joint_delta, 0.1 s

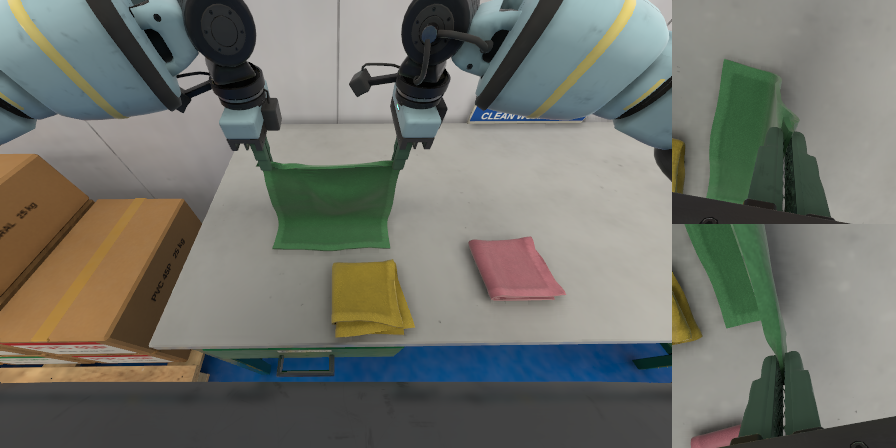R joints 130 27 -87 89 -87 95 -28, 563 -118 997, 11 -1 -99, 99 0 11, 4. L joints 131 29 -88 91 94 -94 -27, 559 132 998, 11 0 -99, 99 1 11, 4. Torso joints 371. Base. Head 0 52. Camera 202 0 1265, 61 0 -79, 0 -100 0

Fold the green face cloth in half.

R485481493449492492467499 L484483495455489508471499 B500500500
